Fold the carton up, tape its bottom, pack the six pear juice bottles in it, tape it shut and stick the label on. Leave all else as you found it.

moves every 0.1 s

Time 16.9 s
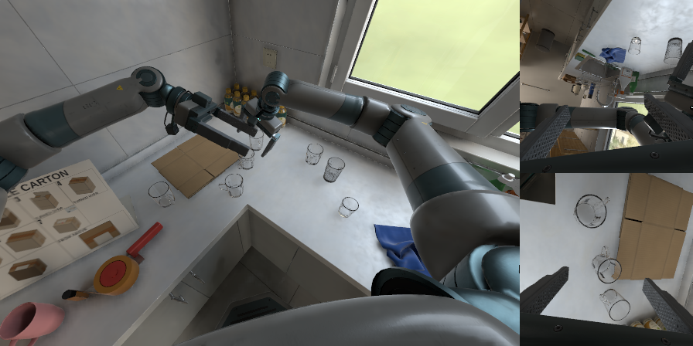C551 R492622389472593525431462561128e591572344 L496577340591535476508542590128e373561299 E486550

L489490572435456477500e487528484
L480502579433457476500e490529485
L472515583431458476500e492528486
L464529587430459475500e495528488
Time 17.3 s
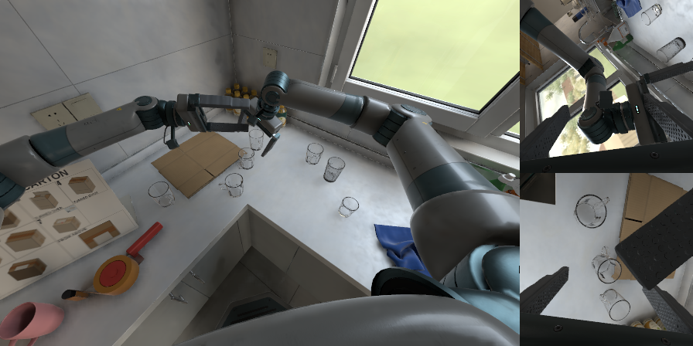C551 R492622389472593525431462561128e591572344 L492575364600505507493591540128e369568294 E486550

L457541588430459474500e497525490
L449552588431458474500
L444556583435457475500
L441555576442458477500
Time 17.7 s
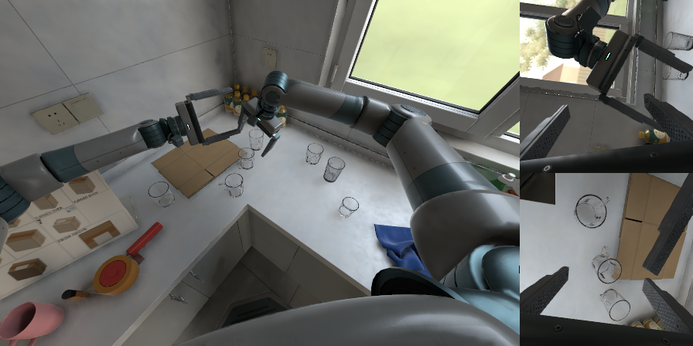C551 R492622389472593525431462562128e591572344 L478588391588500548517593469128e368575291 E486550

L441548566449459480500
L442540556456461482500
L444530546462463485500
L447524537466465487500
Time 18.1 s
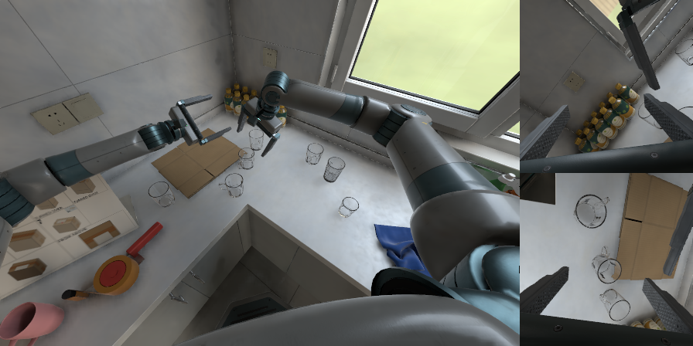C551 R492622389472593525431462561128e591572344 L460602410563517576553562442128e368577291 E486550

L450518529469467488500
L453514521472468489500e507496508
L456512513474470490500e508497509
L460512505475472491500e508496509
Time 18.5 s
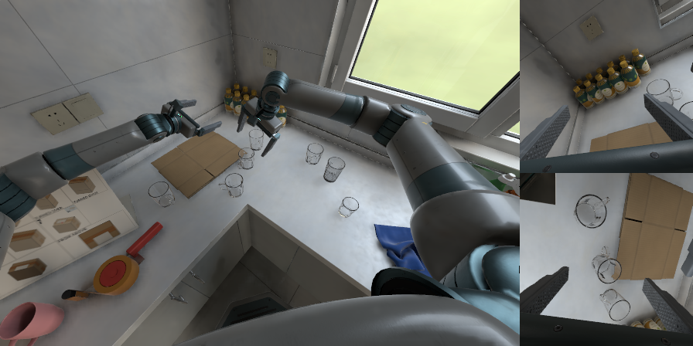C551 R492622388472593525431462561128e591572344 L445608419538537585578536449128e369575292 E486550

L464512499476474492500e508495509
L467511493477475492500e508494509
L471511488478477493500e507494508
L474511484479478493500e507495508
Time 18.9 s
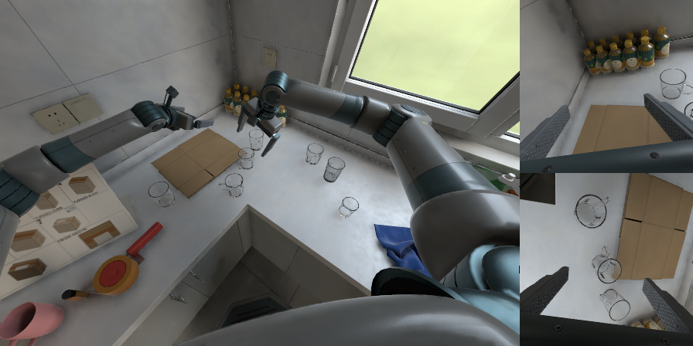C551 R492622388472593525431462561128e591572344 L434612418520555581592517466128e371574294 E486550

L477509482480480494500e507494508
L480508480482482495500e507497507
L483506479483484496500
L486506478485486496500
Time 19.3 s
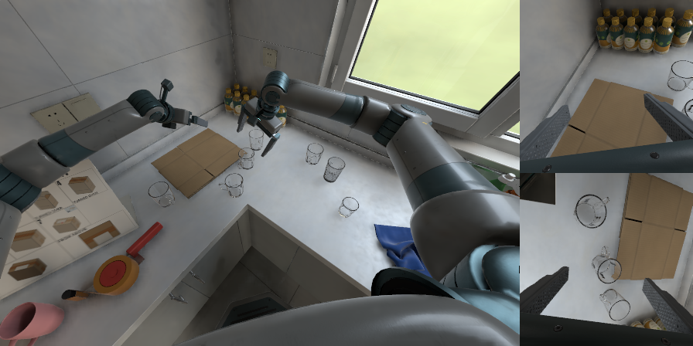C551 R492622388472593525431462561128e591572344 L427615413508570571598506483128e372572296 E486550

L488504479486487497500
L490503481488489497500
L492502483489491498500e506500505
L494502484491492498500e505501504
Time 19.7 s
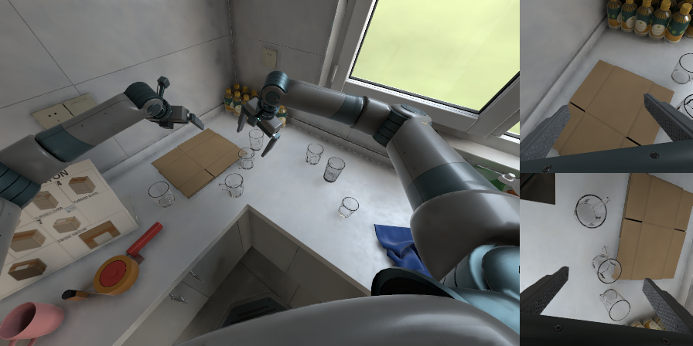C551 R492622388472593525431462561128e591572344 L424616407502579562600501495128e373571297 E486550

L495501487493494499500e505501504
L496500490495495499500
L497500493
L499500496498499500500
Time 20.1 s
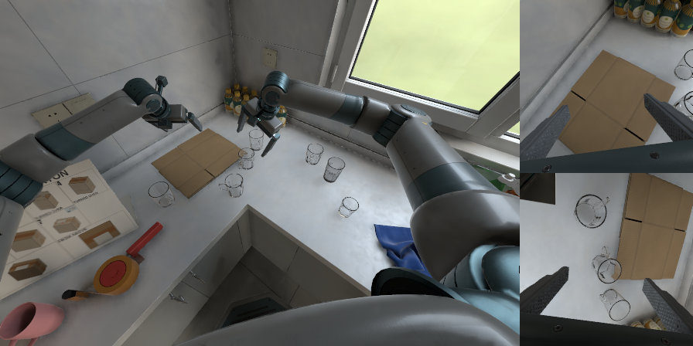C551 R492622388472593525431462561128e591572344 L423617404500582557600500501128e373571297 E486550

hold
L500499498
hold
hold
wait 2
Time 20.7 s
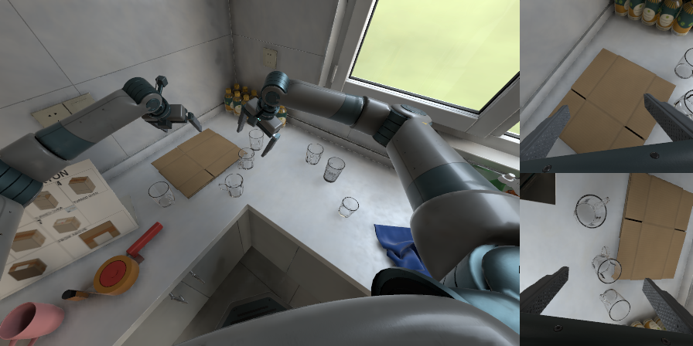C551 R492622388472593525431462561128e591572344 L423617404500583556600500501128e373571297 E486550

L500498498
hold
hold
L501498498
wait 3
R490497504500500500488 L499508503500500500489
R478498510500500500463 L498519509500500500463
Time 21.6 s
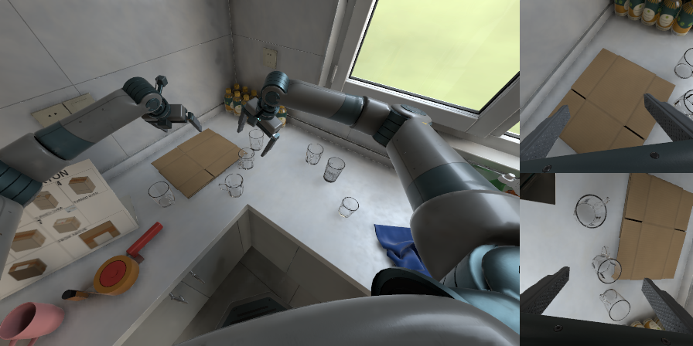C551 R492622389472593525431462562116e590572344 L423617404500583556600500501128e373571297 E486550

R459506519 L496538519
R444520526500500500479 L495553528500499500469
R436537530 L494563533
R436551530500500500485 L494565533501499500491
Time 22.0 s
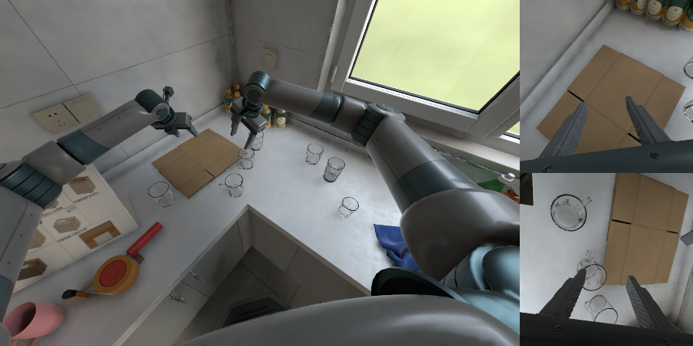C551 R478627396472593524431463562070e575573348 L421631411500583555600500501067e379577300 E486550

R443561527501500500500 L495554527501500500500
R451565522501500500495 L497540520
R464557516 L498522511
R475544511 L499510505
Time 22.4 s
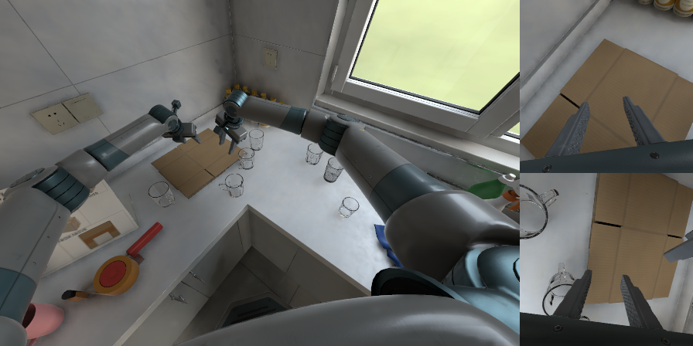C551 R461645404472593523430464562050e555582346 L420646418500583555600500501058e387584302 E486550

R486526506
hold
hold
hold
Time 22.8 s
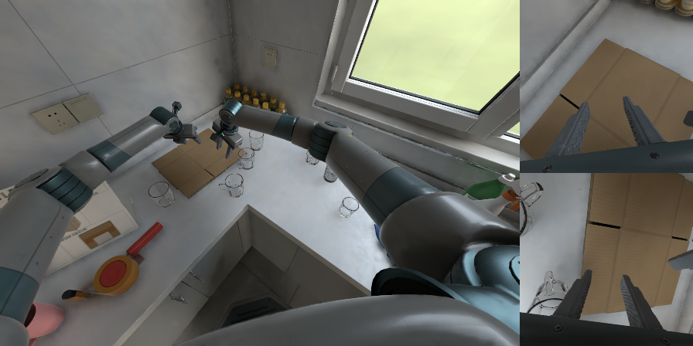C551 R458652405472593524430463562050e550585345 L420647419500583556600500501058e387585302 E486550

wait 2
R501499499
hold
R502499500
R502499500
hold
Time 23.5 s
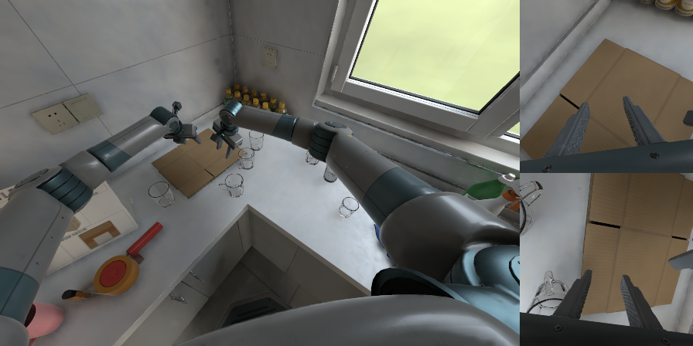C551 R458652406472593524430463561050e550585345 L420647419500583556600500501058e387585302 E486550

hold
hold
R502505498e498501500 L501510499e506502503
R503514497e498505498 L501524499
R504528495 L502546499
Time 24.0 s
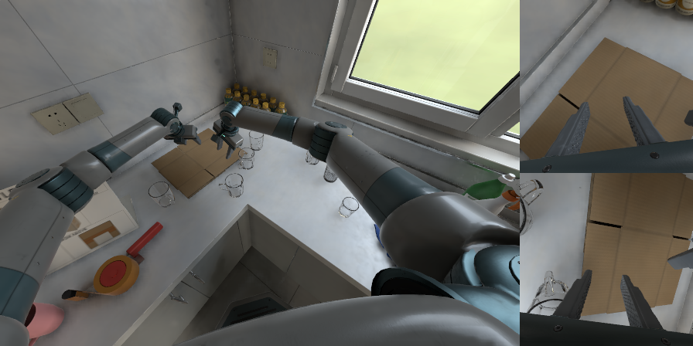C551 R458653406472593524430463561050e551585345 L420649419500583556600500501058e388585303 E486550

R505539494 L502562499
R504543495 L501560498
R503540496 L501546498
R499528500 L500528498
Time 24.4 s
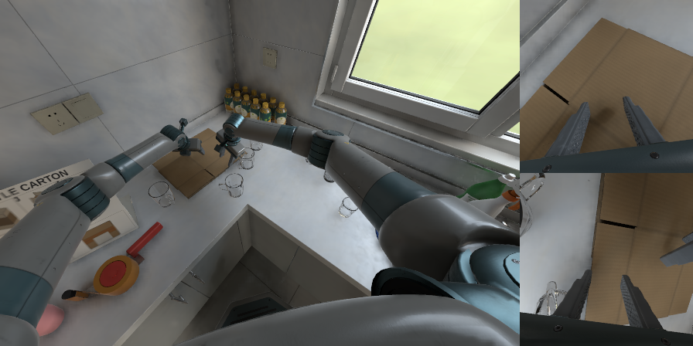C551 R459666405472593524430463562050e550591343 L420667419500583555600500501058e393593302 E486550

R495518502 L501516498
R494508504 L501508498
R494504504
hold
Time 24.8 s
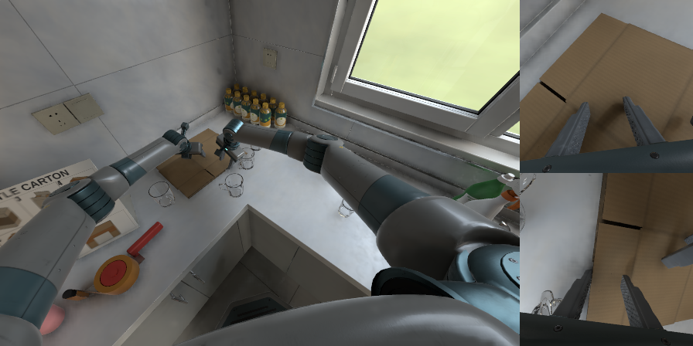C551 R458671406472593524430463562050e546593343 L420670420499582557600500501058e395595303 E486550

L501507498
hold
hold
R498496502
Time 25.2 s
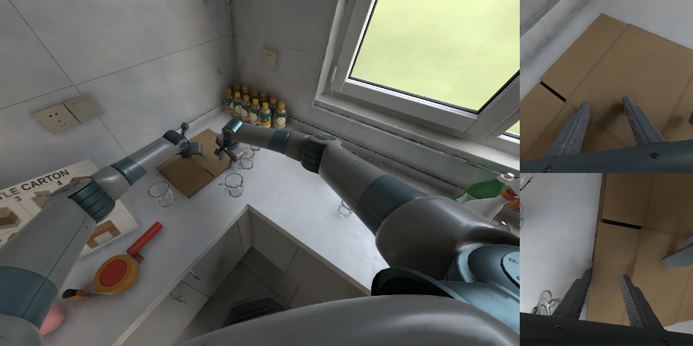C551 R458671407473593524430464562051e545593343 L420670420499582557600500501058e395595303 E486550

R498492502 L502506498
R497485502
R495478503
R493473505 L502506497
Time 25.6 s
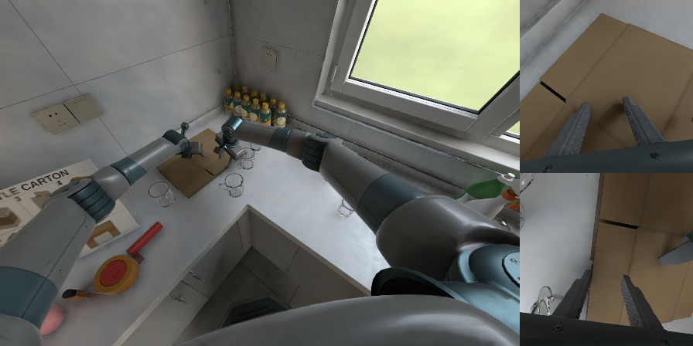C551 R458667407473593524430464562051e545592343 L420669420499582557600500502058e395595303 E486550

R491471506
R488471508
R486473510501500501487
R483475512
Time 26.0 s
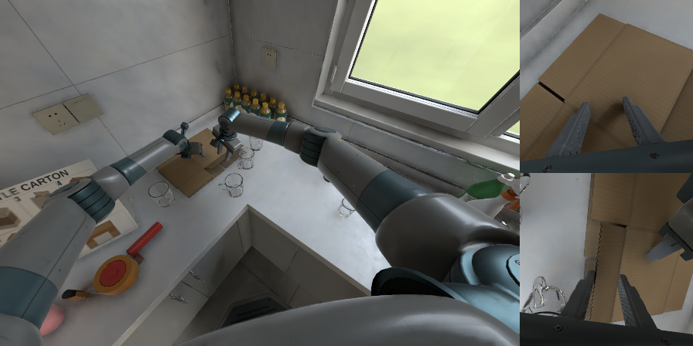C551 R455660409473593524430464562040e543588344 L420669420499582557600500502058e394595303 E486550

R481480513501500502488
R483491512
R486503510501500501491
R491514506
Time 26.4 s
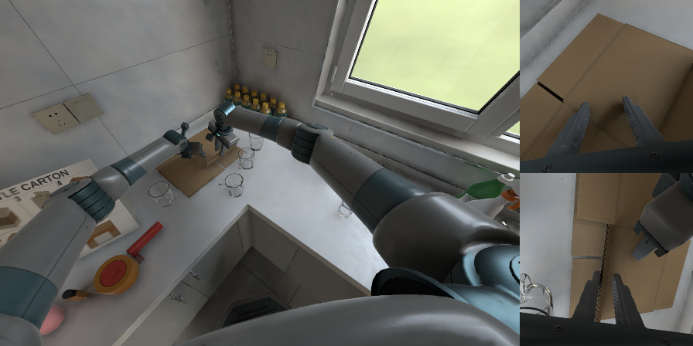C551 R451658412472593524430464561021e537585344 L420669420499582557600500502058e395595303 E486550

R495521503501500501496
R497521501
R499517501
R499510500
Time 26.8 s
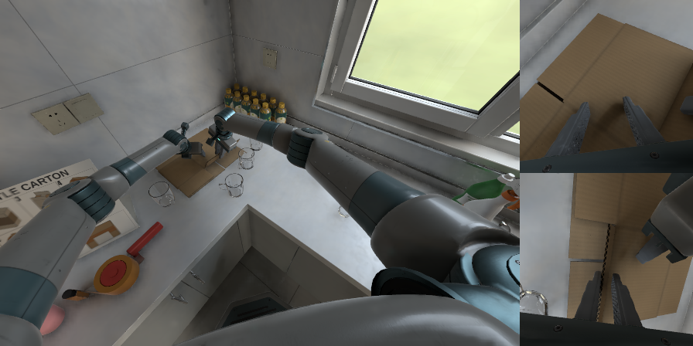C551 R450663413472593524430463561018e534587343 L420669420499582557600500502058e395595303 E486550

R500506500501501500482
hold
hold
hold
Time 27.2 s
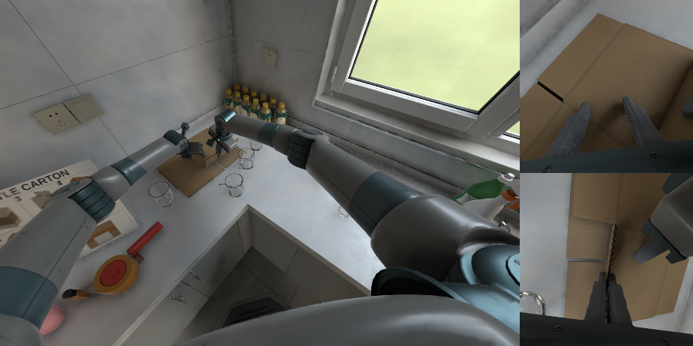C551 R449663414470592526431461560003e534588343 L420669420499582557600500501059e395595303 E486550

hold
hold
L498495494
L496482490
L493460483499501502500e471481493
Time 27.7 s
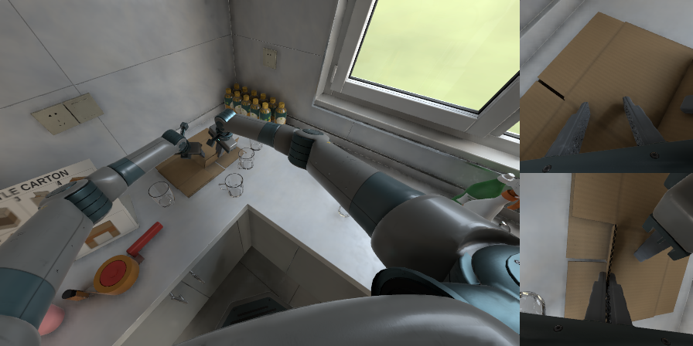C551 R449663413470592525431461560003e535588342 L420668418499583556600500501058e393595302 E486550

R502503498 L492436477500503506497e461470490
R503496497499501497500 L495424467501507513500e457464488
R504487497 L500420458502511519500e459461488
R504473497 L505419452502514524500e464460489
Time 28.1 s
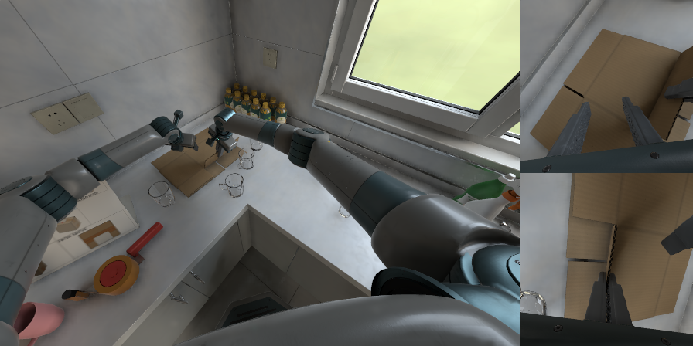C551 R450662413472593525430462561003e536588342 L419646409493581558599513494055e381585297 E486550

R504459497e503476509 L509419449503515527497e469457493
R504451497499500499500 L512423449503515528507
R504448497498500498500 L516431452503515528500
R503449498 L524450458502515528500
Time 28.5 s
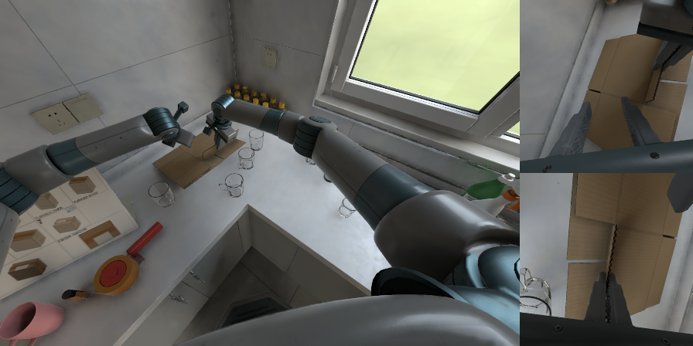C551 R451648412473593524430463561003e539581346 L422623394480574564589541480052e372573295 E486550

R501450497498500498500 L536470464502516529500
R502453498 L552491468503517533500e533491529
R502456497 L566505470504519535500e549499537
R503464498499500499500 L569513476504519534500e558503539
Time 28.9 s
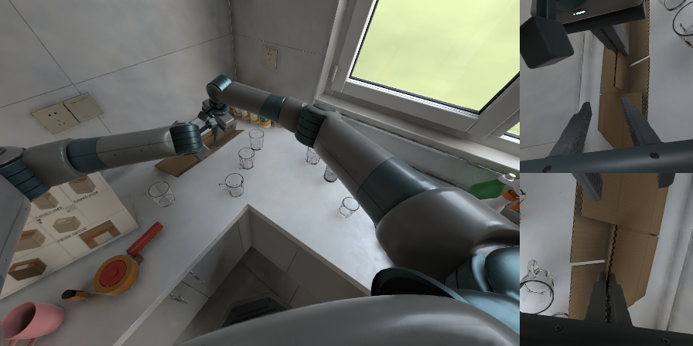C551 R451634412474594523430465562003e539573348 L437620384469563571565568467052e379568301 E486550

R503474498 L564516485503516530500
R502484499 L544518502502511521500
R500492498 L523520517
L505520526
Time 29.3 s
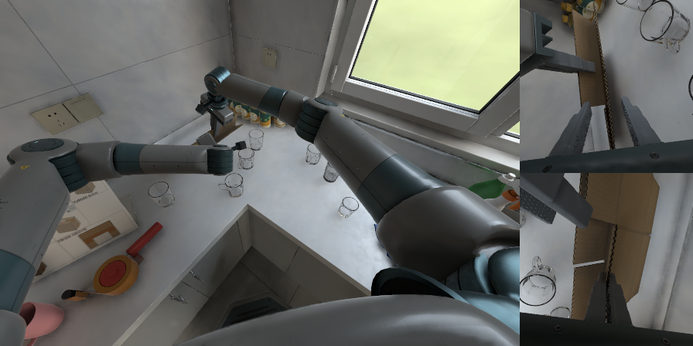C551 R451629412475594523429466562003e538569348 L450626385464554576544582462052e393570310 E486550

L494520529
L490519527
L489517525e501506499
L491514520e502504500
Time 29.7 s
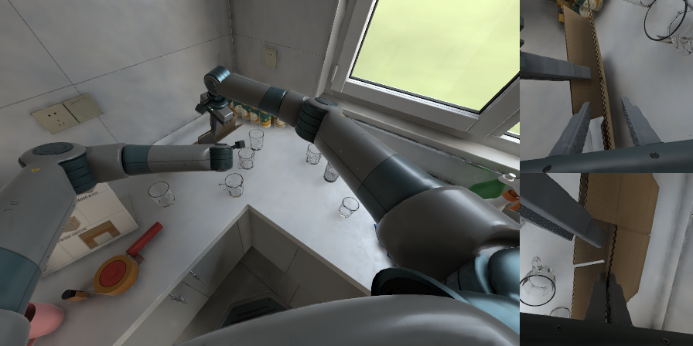C551 R451629412475594523429466562003e539569348 L448632394464554576543582462052e396573311 E486550

L493510515
hold
L498502503500501500460
L498501501500501500460
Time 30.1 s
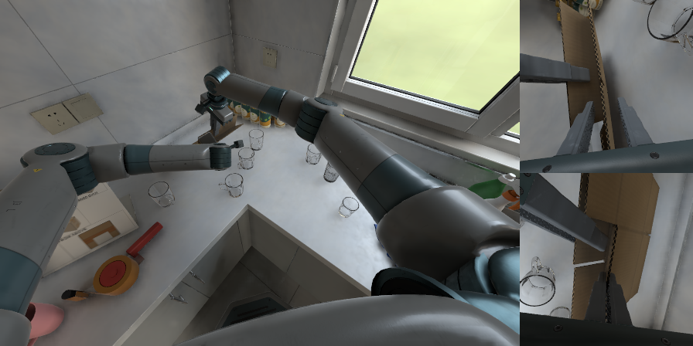C551 R451629412475594523430466562003e539569348 L446634397465554576543582462025e396574311 E486550

L499500500500500500460
hold
hold
hold
R497478500 L505492496501500501500
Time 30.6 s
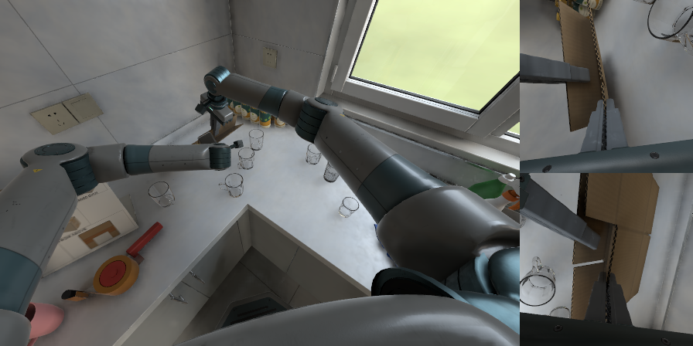C551 R451629412475594523429466562003e539569348 L446634397465554577543582462003e396574311 E486550

R493457501 L511485494
R488436501 L518478492502500502500
R484427498 L524475493503500503500
R479422494e470452497 L529474496503500504500
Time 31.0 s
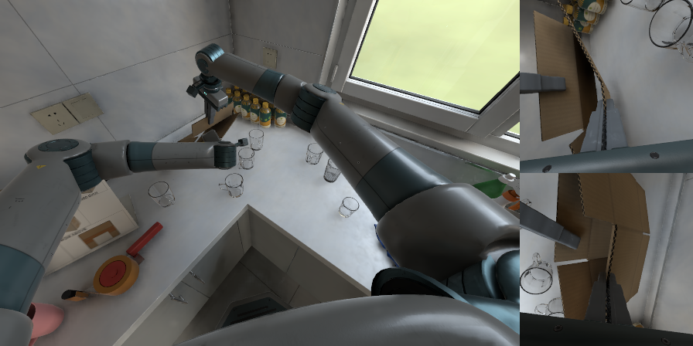C551 R448611413475594523429466562003e535561349 L451628395463551578542584464003e398572312 E486550

R475420490e466449494 L534473500503501504500
R471423484 L538470505503501504500
R469429479 L541469510504501505500
R468438473 L542468516504501505500e543485516
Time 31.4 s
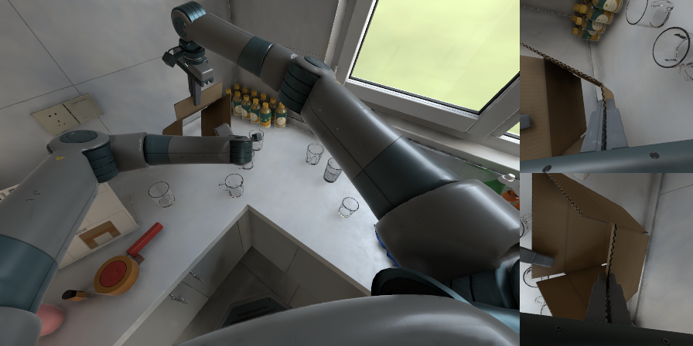C551 R439589409475594523429466562003e526546347 L462621396461547579538586467003e408570316 E486550

R469448468 L541467521504501505500
R472460464 L538466525504501505500
R476472462 L534467527504502505500
R480484461 L529469527504502505500
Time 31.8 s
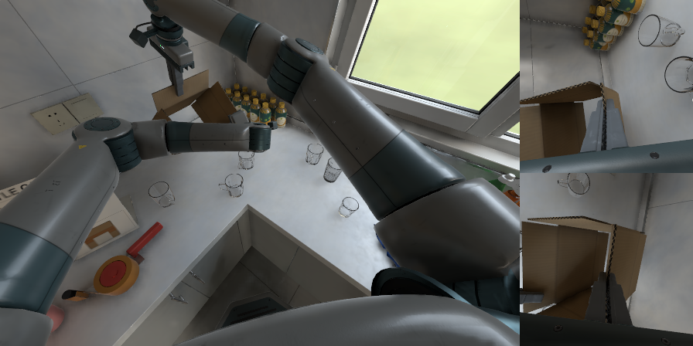C551 R431576399475594524429466561003e519538344 L473611404459543581535589470003e421565321 E486550

R485493462 L523470527504502505500
R490502464e503506501 L518473525504501505500
R494507467e505507503 L513475523504501505500
R498510472 L509477520504501505500
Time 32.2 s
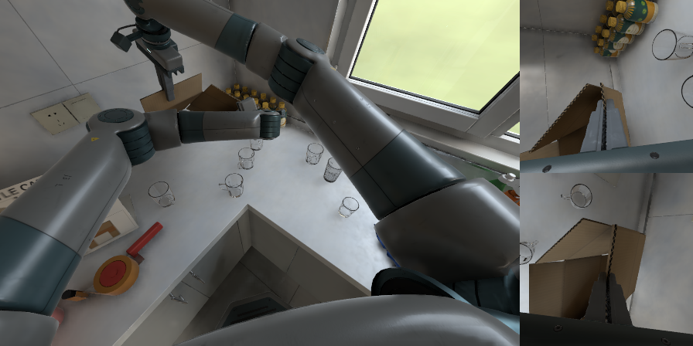C551 R427576389475594524429465562003e520538344 L478603412458539582532591473003e430561322 E486550

R500510477 L505480516504501505500
R501510482 L503484511
R500509485 L502488508
R500506489
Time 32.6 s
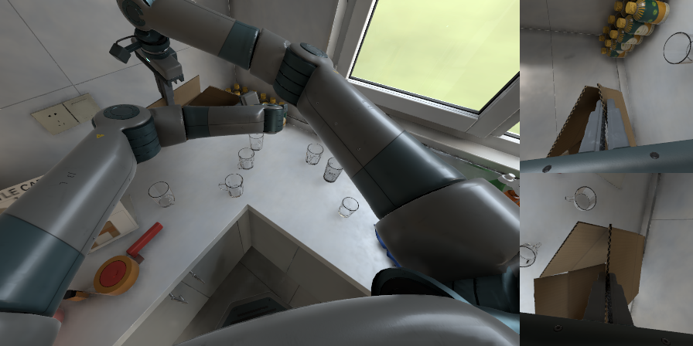C551 R428579385476594526428465560005e522540345 L479599416456536582531592476006e433559323 E486550

L502495502
R501500493495502502500 L506495497500504503500
R504496494496504502500 L511494491500505502500
R511491493496507501500 L521491481499508501500e495493500
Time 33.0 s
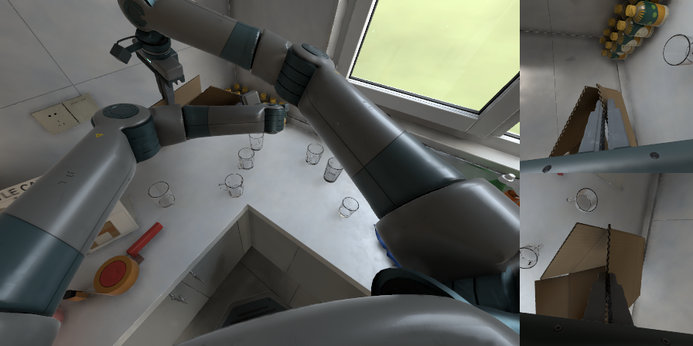C551 R429579384476594525429466562005e523540346 L481599414458536583530592475006e433559323 E486550

R517486493496509501500 L530489471498511500500e496489501
R525482494496513501500 L541486459496513499500e494488500
R532478495496515501500 L548484449495515498500e495488500
R541476497496518500500 L554482439493517498500e497488500
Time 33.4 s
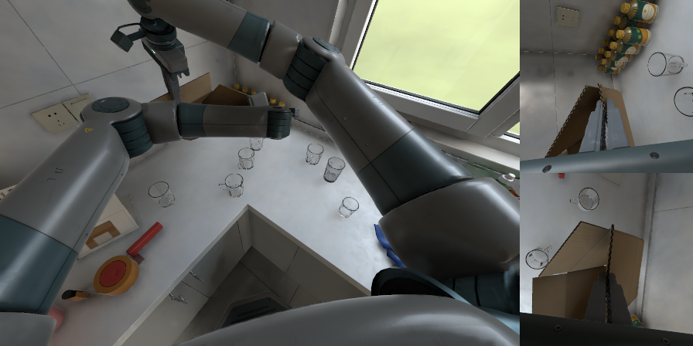C551 R437574383479595525437467570003e528538347 L493595403472540587530590469005e431556323 E486550

R549475499497521499500 L557481432492519497500e501486501
R558475501497523499500e535486506 L558479426491520498500e504485501
R565476504497524498500e545478504 L557479422490521498500e506485502
R573478505497524498500e554467503 L555477421490522498500e507485501
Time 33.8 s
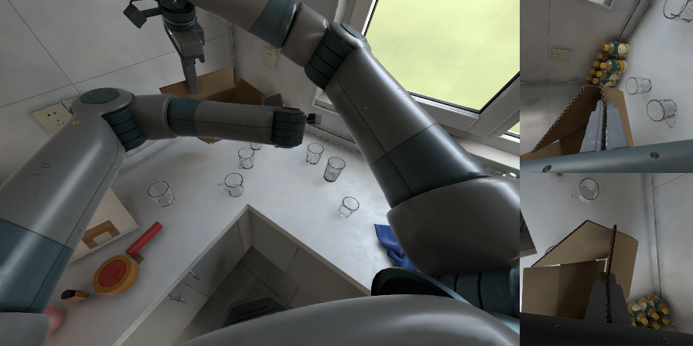C551 R453565383485595525454470584003e539533349 L510588381494549587526585454004e430551323 E486550

R580482505497525497500e561466500 L553477421489522499500e508486501
R586486504497525497500e566467497 L549478424489523499500e509486500
R590490504496525497500e568476495 L545479428489523500500e508487500
R592494502496524497500e572476490 L540480435489522501500e507487501
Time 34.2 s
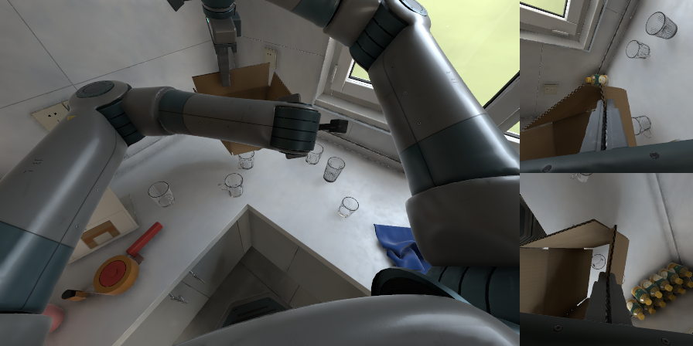C551 R479562385492597525476474593003e559524348 L526582359518558579517578439004e431548323 E486550

R591498500495523498500e571483488 L536481442489522501500e506488500
R589502498496522498500e568491487 L532483450489520502500e505489500
R584504497496521498500e563500487 L528484457489519502500e505490499
R576507496496518498500e555505487 L524485466490517502500e505491500
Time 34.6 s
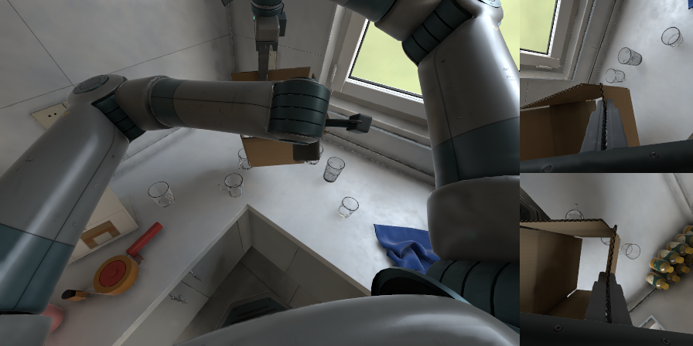C551 R505562385497598522497478598003e582520344 L536577344534568565503568427004e433546323 E486550

R566508496496516498500e547501486 L521487474491515503500e505491499
R553509497496512498500e538497486 L516489482492511503500e505492500
R541509498496509498500e527497489 L512491489493508503500e505493500
R526512501497506498500 L507495495494505504500e503496501
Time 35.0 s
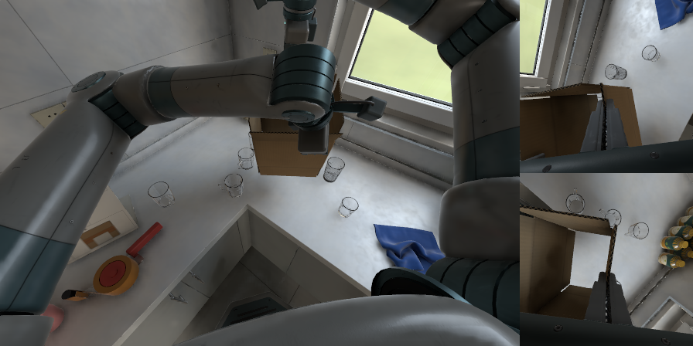C551 R522565384499599517510483598003e596520340 L541575339541574552493560420003e433544323 E486550

R515517503497503498500 L503501500495502504500e502499501
R506528506497502498500 L501512504496500504500
R503539507497501498500 L499524506496499504500
R501551507497500498500 L499536507496499504500
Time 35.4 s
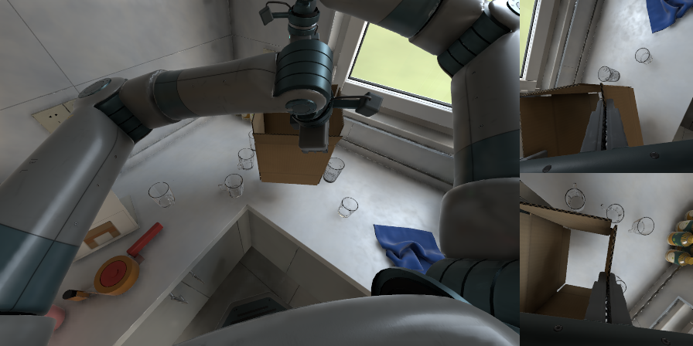C551 R524574386499599513512487598003e599524340 L542580340541579546491554416003e434547323 E486550

R501558506 L499544506496499504500
R501562505498500498500 L499547505496499504500
R501560504498500498500 L499548504497500504500
R501553503e496524505 L498543503498500503500
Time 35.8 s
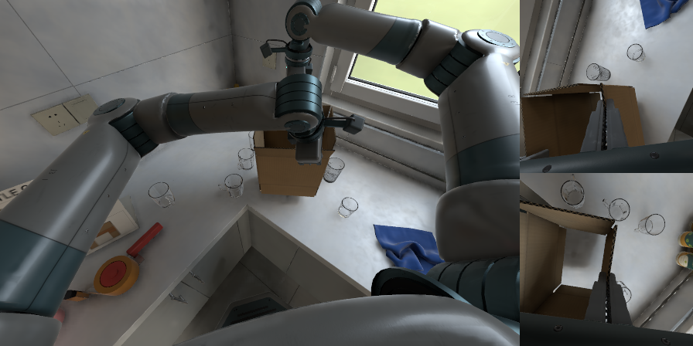C551 R525593388499599511512490599003e600534341 L542595342540582541490548413003e433556323 E486550

R500544502e496520504 L498536502499500503500
R500532500 L498527501
R500522499500500497500 L499518499
R500514499 L499512499
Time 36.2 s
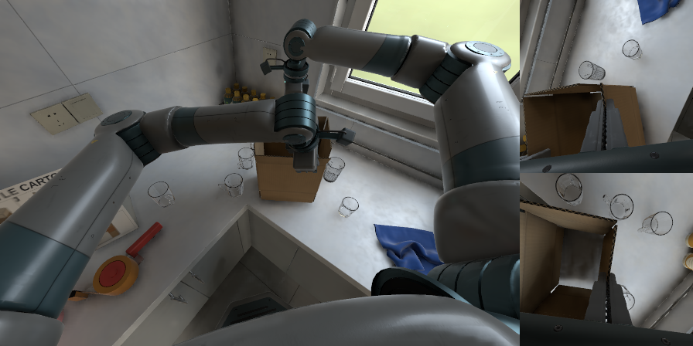C551 R525602389499599511512490599003e600538342 L543602343540583540490547412003e433562322 E486550

R500510498 L498509498
L497508499
R500505499499500497500
R499504499
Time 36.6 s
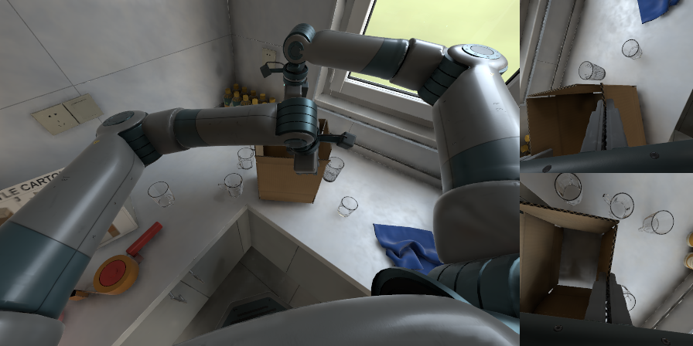C551 R524603390499599511512490599003e600540343 L543603343540582541490548413003e433563323 E486550

hold
hold
L496507501498500500540
L496507501498500500540
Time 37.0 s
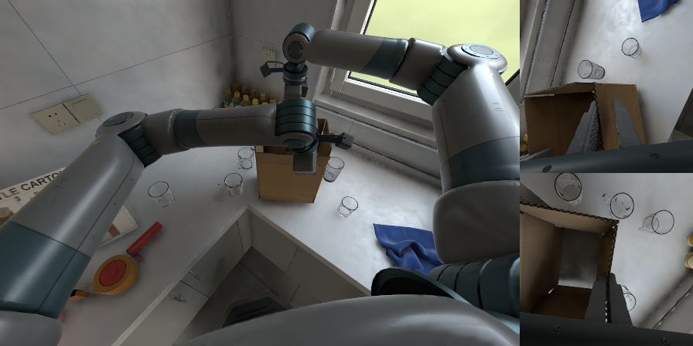C551 R525603390499599510513490599003e600540343 L542604344539583540490548413039e433563323 E486550

L498504500499500500540
L499500498499500500527
hold
L500499499500500500500
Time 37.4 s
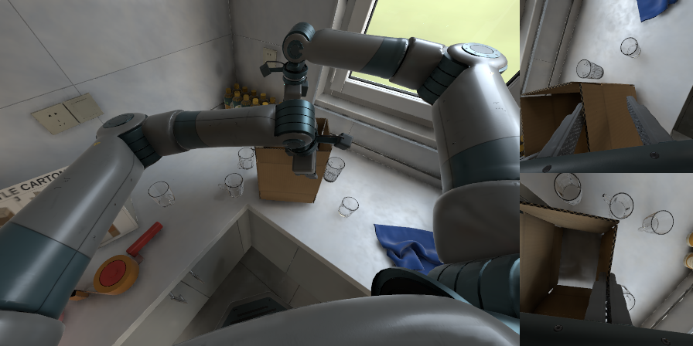C551 R525603389500599511512490599003e600539342 L542605343540583540490547412070e433564323 E486550

R500505497500500498540
R499505497500500498540
R499505497499500498540
R499499499500500499540
